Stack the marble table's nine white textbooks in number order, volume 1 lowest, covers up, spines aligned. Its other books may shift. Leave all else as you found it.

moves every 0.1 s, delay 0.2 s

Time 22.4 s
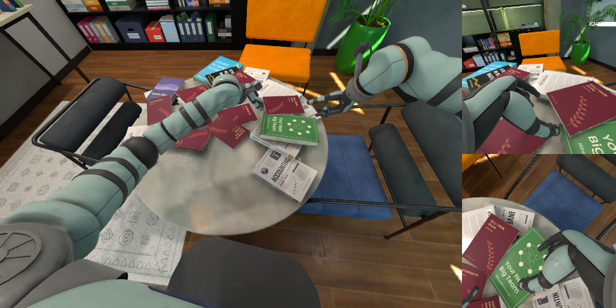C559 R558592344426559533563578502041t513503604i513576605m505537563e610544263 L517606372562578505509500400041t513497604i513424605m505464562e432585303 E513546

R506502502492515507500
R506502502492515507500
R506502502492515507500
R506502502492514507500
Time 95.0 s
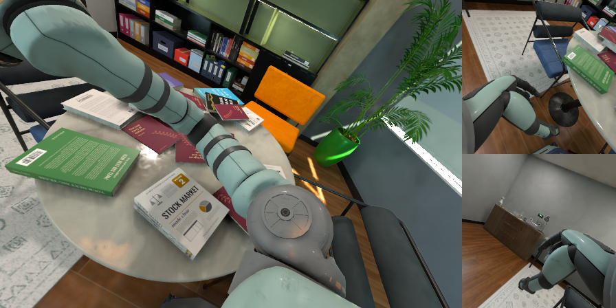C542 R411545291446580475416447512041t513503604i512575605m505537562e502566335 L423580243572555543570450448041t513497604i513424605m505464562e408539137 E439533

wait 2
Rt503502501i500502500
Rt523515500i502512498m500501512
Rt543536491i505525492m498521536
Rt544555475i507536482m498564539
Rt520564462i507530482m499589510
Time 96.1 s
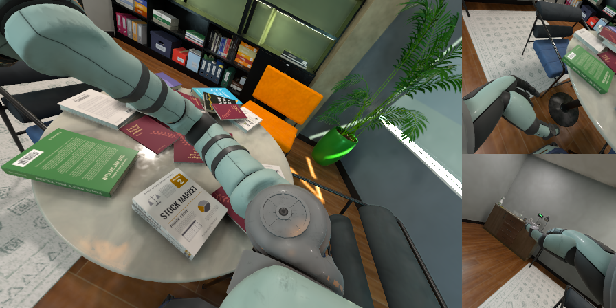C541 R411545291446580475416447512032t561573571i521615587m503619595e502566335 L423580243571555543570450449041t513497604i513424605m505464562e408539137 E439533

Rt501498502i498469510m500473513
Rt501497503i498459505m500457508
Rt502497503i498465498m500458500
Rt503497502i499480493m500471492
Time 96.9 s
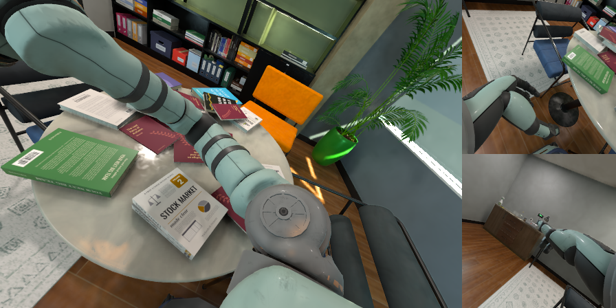C541 R411545291446580475416447512000t554581567i519569589m504572594e502566335 L423580243571555543570450449041t513497604i513424605m505464562e408539137 E439533

R509500507499503499500
R516503515499506498500
R525506524499509497500
R532507529498511496500
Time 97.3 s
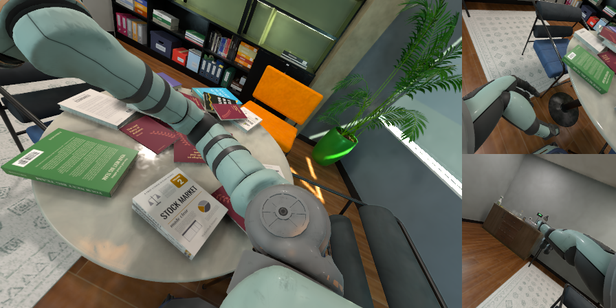C541 R412545292446580475416447514000t554581567i519568588m504570593e504566336 L423580243571555543570450449041t513497604i513424605m505464562e408539137 E439533

R536508533497513496500
R537509535497514496500
R537509535498514495500e544495509
R537509535498514495500e543493505
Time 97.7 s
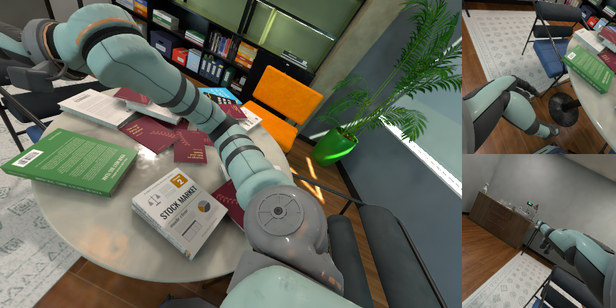C541 R425549305446582481417452529000t554581567i519568588m504570593e519565342 L423580243571555543570450449041t513497604i513424605m505464562e408539137 E439533

R537509535497514495500e546491503
R537509536498514495500e546490500
R537509536498514495500e544492496
R537509535497514495500e539495493
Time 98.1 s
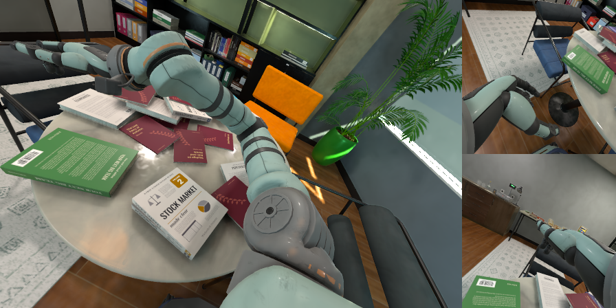C541 R442553321448585489423459548000t554581567i519568588m504570593e541562345 L423580243571555543570450449041t513497604i513424605m505464562e408539137 E439533

R537509535498514495500e535503492
R537510535498514494500e529510492
R537510536497514494500
R537509536498514495500
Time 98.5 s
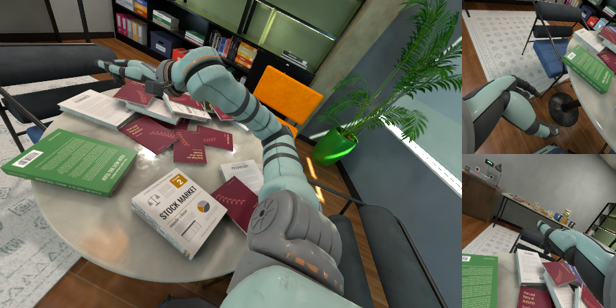C541 R457558337453588496432466565000t554581567i519568588m504570593e559561342 L423580243571555543570450449041t513497604i513424605m505464562e408540137 E439533

R537509536498514495500
R537509536498514495500
R537509536498515495500e513511491
R537510535498515495500
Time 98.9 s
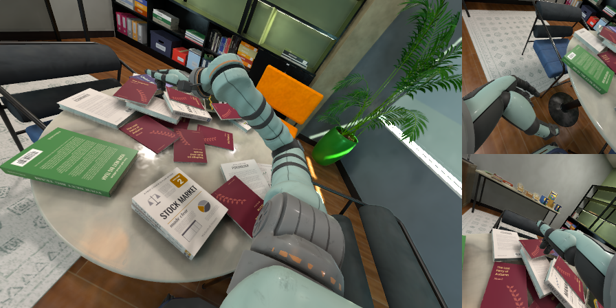C542 R474563353459591501445474579000t554581567i519568588m504570593e570567337 L423580243571555543570450449041t513497604i513424605m505464562e408539137 E439533

R537510535498514495500
R537509536498514495500
R538509536497515495500
R537510536497515495500e505503496
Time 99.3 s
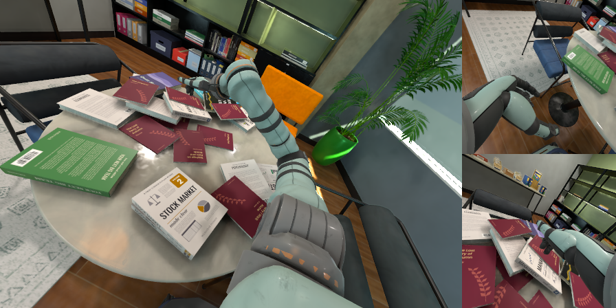C542 R490568368466594506461480590000t554581567i519568588m504570593e576571332 L423580243571555543570450449041t513497604i513424605m505464562e408539137 E439533

R537510536498514495500e503503497
R537510536498514495500e502501498
R537509536498515495500e500499500
R537509535498515495500
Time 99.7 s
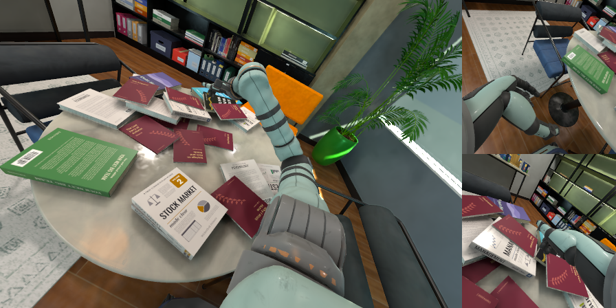C542 R506573385474596508480487597000t554581567i519568588m504570593e580573330 L423580243571555543570450449041t513497604i513424605m505464562e408540137 E439533

R537510535498514495500
R537510536498514495500
R537510536498514494500
R537509536498514495500
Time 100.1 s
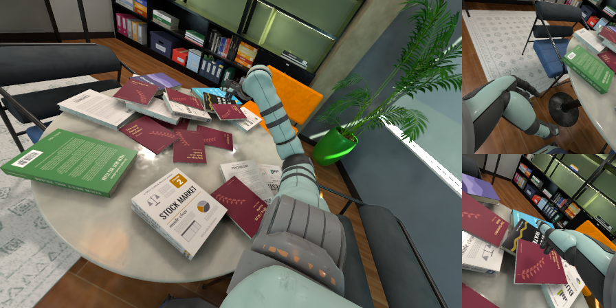C541 R522578401482598508500492600000t554581567i519568588m504570593e580572330 L423580243571555543570450449041t513497604i513424605m505464562e408540137 E439533

R537509535498514495500
R537510535498514495500
R537510536499515495500
R536509535499514495500
